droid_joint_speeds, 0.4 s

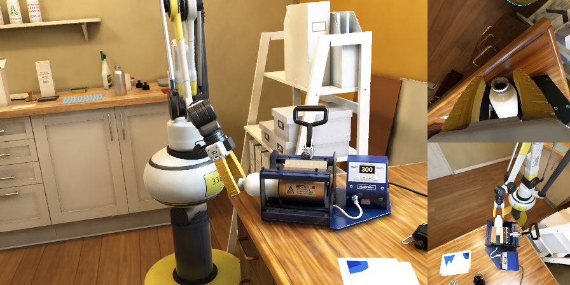R joints 42 19 162 21 77 -59, 376 -195 62, 39 11 -91, -25 97 0, 67. Torso joints 26. Camera 1022 -1221 574, -56 78 -28, 82 56 -7

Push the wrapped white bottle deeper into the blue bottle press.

[0.00, 0.00, 0.00, 0.00, 0.00, 0.00, 0.71, 0.000]
